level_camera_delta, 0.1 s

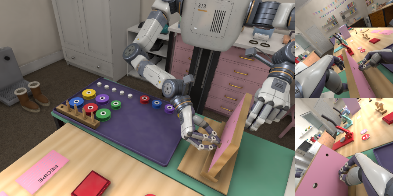R 230 449 384, 84 28 -46, -53 26 -81, 0, tips 14 36 125, 23 45 124, 6 55 125, -10 41 60, -21 40 54. L 317 372 401, -26 95 -18, 45 29 85, 46, tips 15 -16 124, 23 -78 126, 7 -77 125, -10 -40 66, -21 -39 59. Base. Camera 535, 3 60 80, 100 -6 0

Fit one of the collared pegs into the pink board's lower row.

R501500500500500500505t500496500i500505502m500505500r500500500l500500500 L500500500500500500499t500501500i500500500m500500500r500500500l500500499 B500500500
